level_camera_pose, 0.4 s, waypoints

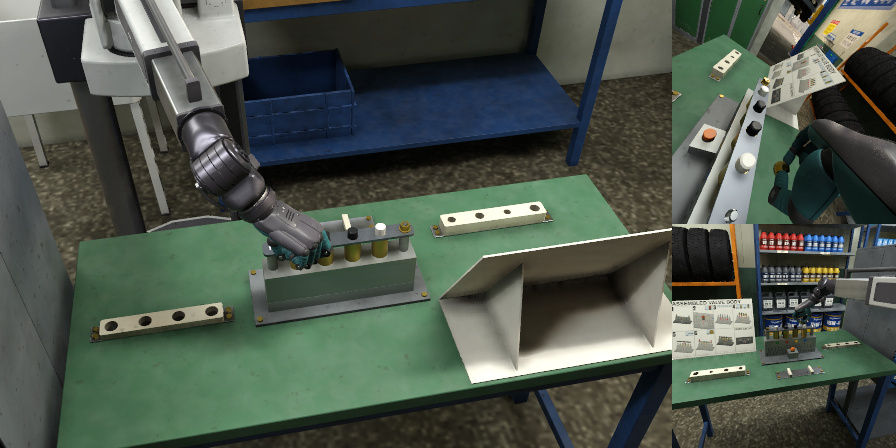R -67 862 842, 1 100 -1, 98 -1 -19, 0, tips 18 34 104, 19 60 104, 7 33 70, -8 29 64, -17 31 57. Base. Camera 1014, -1 68 74, 100 1 0
R483715460501600499598499481000t500500500i500500500m500500500r500500500l500500500 B500500500

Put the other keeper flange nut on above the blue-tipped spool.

R470711470500600499590499457000t500503497i501494497r500500499l501500501
